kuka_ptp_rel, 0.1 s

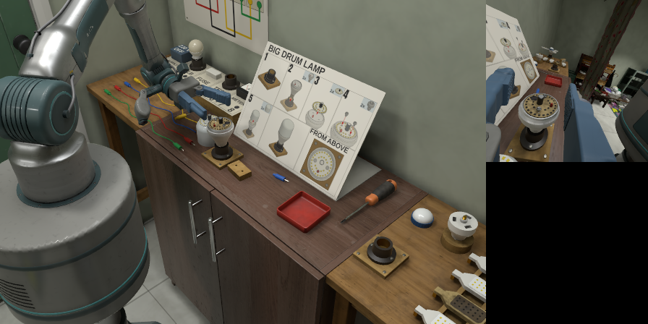R joints -14 64 97 -53 95 -15, 460 -96 164, -40 -91 -10, -92 40 1, 81. Torso joints 263. Base. Camera -466 -731 863, 69 39 -62, 46 -88 -4

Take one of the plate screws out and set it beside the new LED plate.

PTP_REL {A1 0.17, A2 0.29, A3 -0.48, A4 -0.19, A5 0.13, A6 -0.20}
GRIP(68.7)
